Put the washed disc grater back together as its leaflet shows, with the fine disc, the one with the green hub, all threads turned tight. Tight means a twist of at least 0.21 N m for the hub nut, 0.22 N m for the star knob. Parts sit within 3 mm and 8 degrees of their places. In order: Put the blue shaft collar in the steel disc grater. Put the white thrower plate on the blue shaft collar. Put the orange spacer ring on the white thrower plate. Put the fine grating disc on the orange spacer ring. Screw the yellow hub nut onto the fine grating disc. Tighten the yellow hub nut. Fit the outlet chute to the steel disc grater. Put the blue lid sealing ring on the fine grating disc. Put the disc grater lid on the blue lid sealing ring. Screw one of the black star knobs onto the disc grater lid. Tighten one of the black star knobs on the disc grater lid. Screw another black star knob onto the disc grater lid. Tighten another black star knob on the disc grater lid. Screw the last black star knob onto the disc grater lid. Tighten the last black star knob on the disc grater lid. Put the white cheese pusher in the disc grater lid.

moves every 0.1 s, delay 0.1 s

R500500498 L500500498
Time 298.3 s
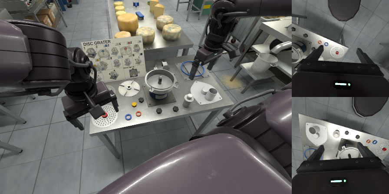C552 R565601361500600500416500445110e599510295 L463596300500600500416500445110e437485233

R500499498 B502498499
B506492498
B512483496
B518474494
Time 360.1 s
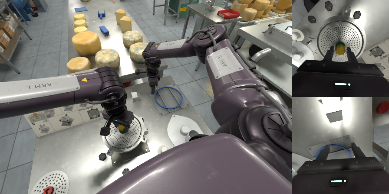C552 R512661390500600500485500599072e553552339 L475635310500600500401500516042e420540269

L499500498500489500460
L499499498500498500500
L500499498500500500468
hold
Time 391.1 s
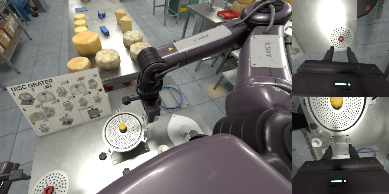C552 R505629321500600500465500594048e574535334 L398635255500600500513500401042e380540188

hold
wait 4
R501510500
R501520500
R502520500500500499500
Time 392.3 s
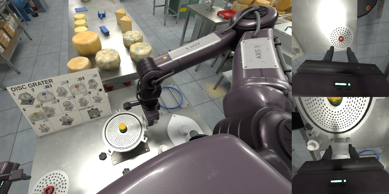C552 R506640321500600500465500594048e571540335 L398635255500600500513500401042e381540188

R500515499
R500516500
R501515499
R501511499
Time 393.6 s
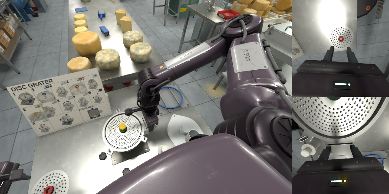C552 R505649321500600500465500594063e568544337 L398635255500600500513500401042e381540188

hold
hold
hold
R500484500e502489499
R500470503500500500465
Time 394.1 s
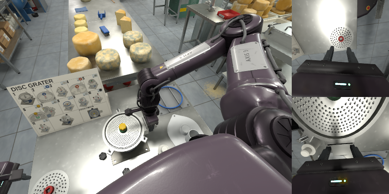C552 R505647321500600500465500593063e569543337 L398636255500600500513500401042e381540188

R499468516500498500500
R497475531500496500500
R495488546500495500500
R494504554500494500500
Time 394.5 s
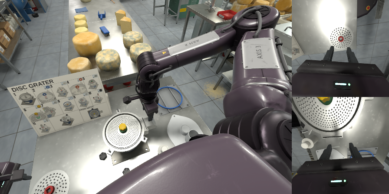C552 R504637334500600500460500592043e571539336 L397636255500600500513500401042e380540189

R494519554500494500500
R495529550500494500500
R496534546501495500500e472512508
R496535545501495500500e471516508
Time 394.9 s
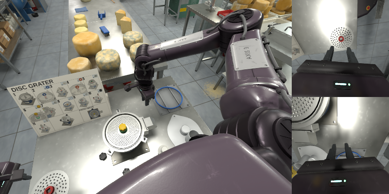C552 R501648357501600499452501588028e563542338 L398636255500600500513500401042e381540188

R495535544501494500500e472525507
R496536542501495500500e469526506
R497530533501496501500
R497520524501497501500
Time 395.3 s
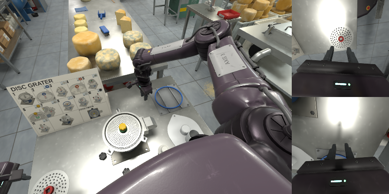C552 R499662375500600500446501584028e551551340 L398635255500600500513500401042e381540188

R499510512
hold
hold
hold
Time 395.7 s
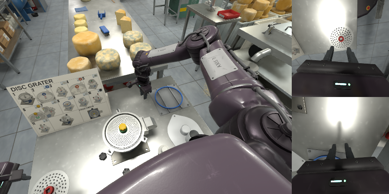C552 R499665378500600500445500583028e548553340 L398635255500600500513500401042e381540188

B499500499
B493498489
B483494472
B472490455
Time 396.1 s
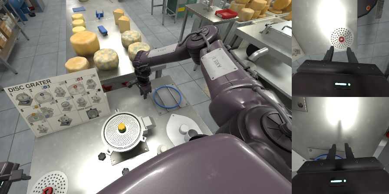C552 R500665378501600500445500583028e551553339 L399636254501600500513500401042e383540187

B465488445
B464488444
B468490451
B478493465
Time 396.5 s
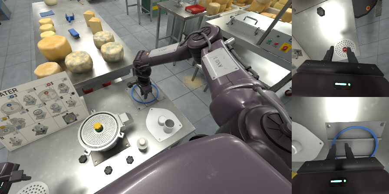C552 R498665378499600500445499583028e547553340 L397634254499600500513500401042e378540188

B491497484
hold
hold
hold
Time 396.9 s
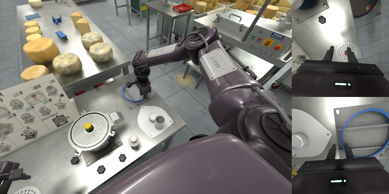C552 R498665378500600500445500583028e548554340 L397636255500600500513500401042e381540188

hold
hold
hold
hold
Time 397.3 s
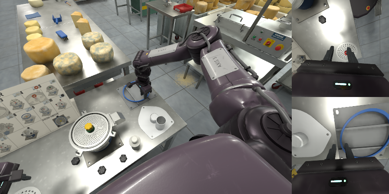C552 R498665378500600500445500583028e548553340 L398635255500600500513500401042e380540188

hold
hold
hold
hold
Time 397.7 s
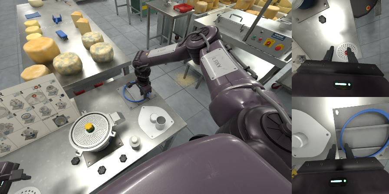C552 R499665378500600500445500583028e549553340 L398635255500600500513500401042e381540188

hold
hold
hold
R499508499
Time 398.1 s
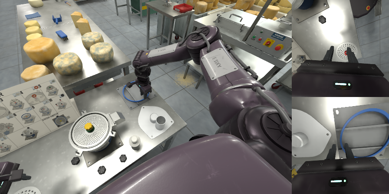C552 R499665378500600500445500583028e548553340 L398635255500600500513500401042e381540188

R498517499
R499520499
R500517499
R500510499
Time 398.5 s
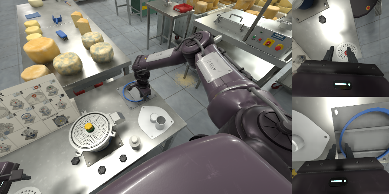C552 R498673378500600500445500583028e545558340 L398635255500600500513500401042e381540188

hold
hold
R501499499500500500472
hold
hold
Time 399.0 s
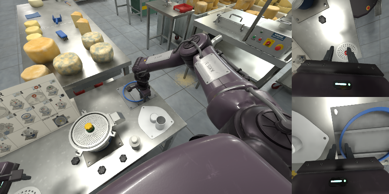C552 R498674378500600500445500583028e544559340 L398635255500600500513500401042e381540188

hold
hold
hold
hold
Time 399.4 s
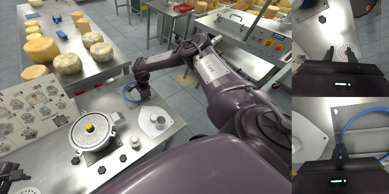C552 R498674378500600500445500583007e544559340 L398635255500600500513500401042e381540188

hold
R499485496
R496471491
R490462480500500501500
R486459469
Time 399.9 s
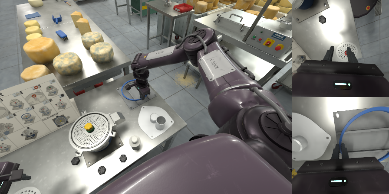C552 R495664374500600500445500583007e549553340 L398635254500600500513500401042e381540187

R482458462
R480460460
R478461459
R478462459
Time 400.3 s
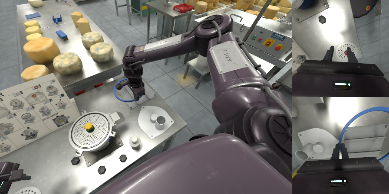C552 R486646357499600500445499583007e551544340 L398635255500600500513500401042e381540188

R478465457
R477468455
R476472453e478482497
R475476452e471477494
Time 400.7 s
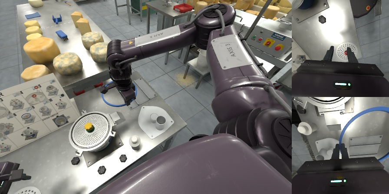C552 R476632338500600500445500583007e546537339 L398635255500600500513500401042e381540188

R474480450e468481493
R474484449e464481490
R473491449e461486489
R473497448e459495488
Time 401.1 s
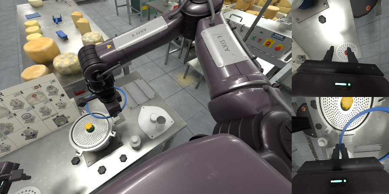C552 R466625319500600501445500583007e535530336 L398635255500600500513500401042e381540188

R474502448
R475505451
R479505460
R486504471
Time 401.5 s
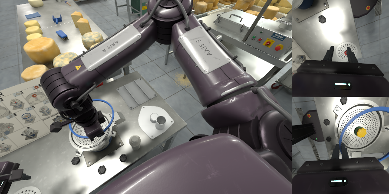C552 R453627295500600500445500583007e513530329 L398635255500600500513500401042e381540188

R494502485
R499500495
hold
hold
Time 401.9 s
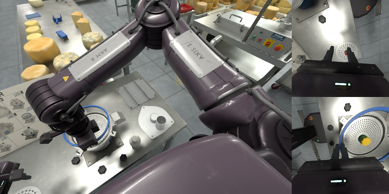C552 R451628291500600500445500583007e510531327 L398635255500600500513500401042e381540189

hold
hold
R501509500
R501518501
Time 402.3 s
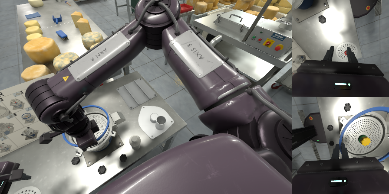C552 R451629291500600500445500583007e510532327 L398635255500600500513500401042e381540189

R502520501
R501517501
R501513500
R502509500
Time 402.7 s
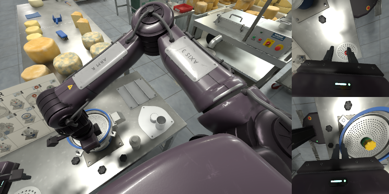C552 R451637292500600500445500583007e508537327 L398635255500600500513500401042e381540188

R502507499
R502507499
R501504500
hold
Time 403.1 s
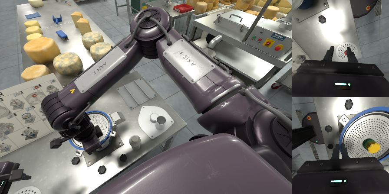C552 R451640292500600500445500583007e507538327 L398635255500600500513500401042e381540189

hold
R501501500500500500515
hold
hold
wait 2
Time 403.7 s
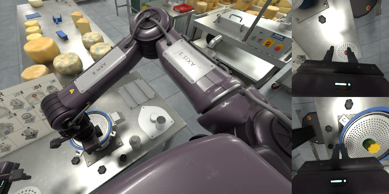C552 R451640292500600500445500583020e507538327 L398635255500600500513500401042e381540189

hold
R501499500
hold
hold
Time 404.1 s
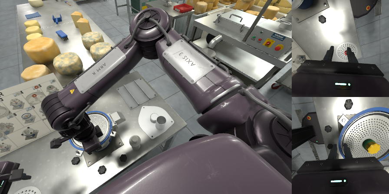C552 R451640292500600500445500583022e507538327 L398635255500600500513500401042e381540188

hold
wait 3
R502499500
hold
hold
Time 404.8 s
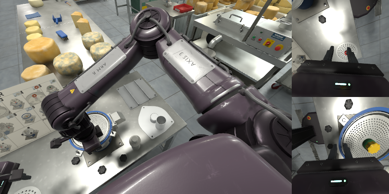C552 R451640292500600500445500583022e507538327 L398635255500600500513500401042e381540188

hold
R504485502500501500540
R508472505500504500540
R523472516500514500540
R538481528500524500540
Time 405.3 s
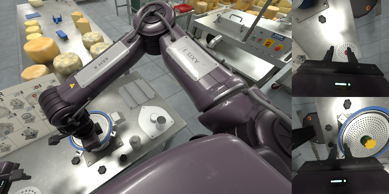C552 R453632294500600500449500586022e514534330 L398635255500600500513500401042e381540189

R547491535500530500540e551488517
R550500538500532500538e553489513
R549508537500532500500e554501512
R548516536500532500500e553512510
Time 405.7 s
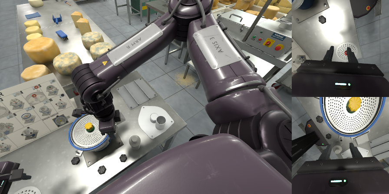C552 R473630309500600500493500600074e538531337 L398635255500600500513500401042e381540188

R547521535500531500500
R547523535500530500500
R547524535500530499500
R547524535500530499500
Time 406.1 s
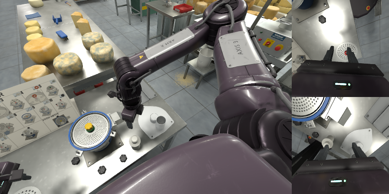C552 R493640325499600500539501592076e561539338 L398636255500600500513500401042e381540188

R546524534500529500500
R542523532501528500500
R532521524501522500500e524515492
R522518515501514500500e513512495
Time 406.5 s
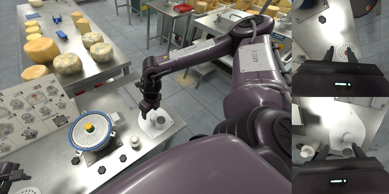C552 R511650339500600500574500567076e578547334 L397635255500600500513500401042e380540188

R510510508501506500500e505507498
R503502502
R500498499500500500500
hold
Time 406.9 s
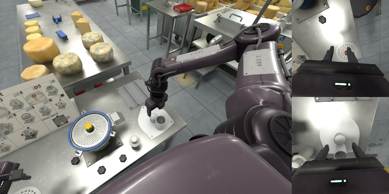C552 R516654343500600500580500560076e580548333 L397635255500600500513500401042e380540188

R500501499
R499510499e495508503
R499520499e493514504
R499526499e490515505 Le499501502
